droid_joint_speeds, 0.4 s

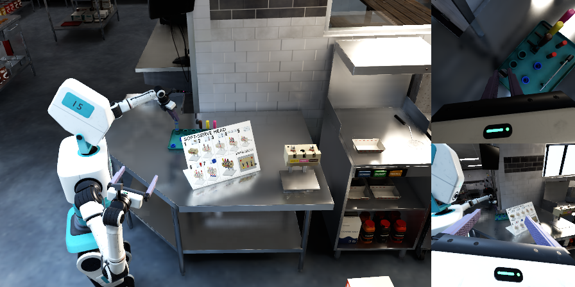R joints 20 52 58 122 -45 92 6, 274 -287 443, 43 90 -7, 87 -43 -23, 128. L joints 86 66 -74 56 74 -76 20, 569 650 129, 35 21 -91, 52 -86 0, 24. Torso joints 384. Base. Camera 288 -1526 1397, 20 80 -56, 96 -27 -4

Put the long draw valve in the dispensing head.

[0.02, 0.05, -0.02, -0.03, 0.01, -0.03, 0.01, 0.00, 0.48, -0.02, -0.12, 0.01, -0.02, -0.38, -0.03, 1.00, -0.015, 0.000, 0.000, 0.000]
